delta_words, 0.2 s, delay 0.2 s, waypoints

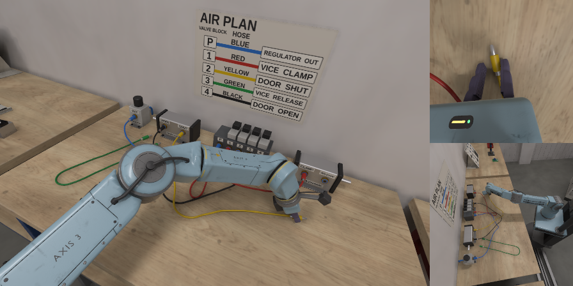R 291 549 382, 50 86 -8, -13 -1 -99, 27. Base. Camera 571, 5 60 79, 100 -8 0

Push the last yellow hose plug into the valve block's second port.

R right 2 down 5 away 1 tipaway 0 B500500500
